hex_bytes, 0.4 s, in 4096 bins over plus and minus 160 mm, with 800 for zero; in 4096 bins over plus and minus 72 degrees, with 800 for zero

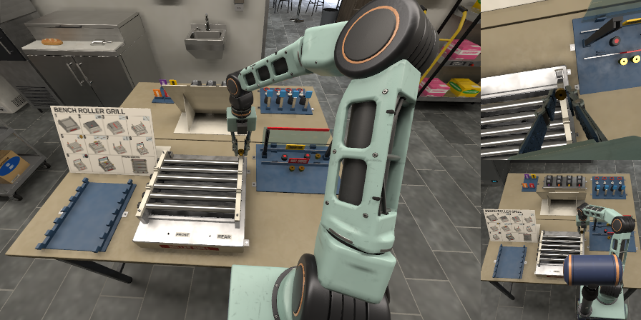R 3 553 518, 0 100 0, 100 0 7, 24. Base. Head 3 50. Camera 715, 0 76 65, 100 0 0

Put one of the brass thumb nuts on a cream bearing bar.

7FF803814800800800E4E800800800800800
